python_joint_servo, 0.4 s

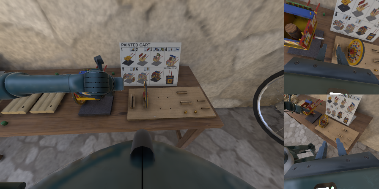R joints 67 120 -55 118 -34 64 -54, 325 -392 374, 50 58 -64, 76 -65 1, 30. L joints 82 42 -90 129 -144 89 91, 473 129 205, 71 3 -70, 5 -100 0, 32. Torso joints 415. Base. Head 0 48. Camera 108 0 545, 67 0 -74, 0 -100 0
right.servo_j([1.171, 2.100, -0.955, 2.054, -0.592, 1.123, -0.949])
right.gripper.move(0.030)
left.servo_j([1.423, 0.733, -1.577, 2.256, -2.518, 1.560, 1.582])
left.gripper.move(0.032)
torso.move(0.415)
base.move(0.000, 0.000, 0.000)
head.move(0.001, 0.837)

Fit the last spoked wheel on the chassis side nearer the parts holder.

right.servo_j([1.172, 2.099, -0.954, 2.052, -0.591, 1.126, -0.949])
left.servo_j([1.425, 0.396, -1.696, 2.193, -2.553, 1.725, 1.826])
